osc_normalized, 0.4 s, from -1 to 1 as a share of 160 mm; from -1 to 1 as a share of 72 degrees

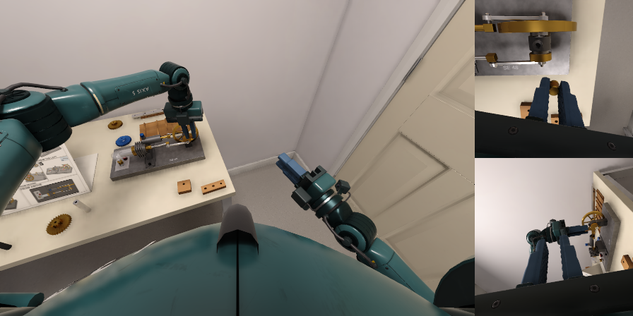R 396 -115 202, 81 58 7, 8 1 -100, 17. L 582 166 122, 0 -1 -100, 7 -100 1, 13. Base. Head 0 50. Camera 106 0 561, 64 0 -77, 0 -100 0

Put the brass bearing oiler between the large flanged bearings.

[0.000, 0.000, 0.000, 0.000, 0.000, 0.000, 0.68, 0.235, 0.192, 0.074, 0.000, 0.002, 0.168, 0.99, 0.000, 0.000, 0.000, 0.000, 0.000]
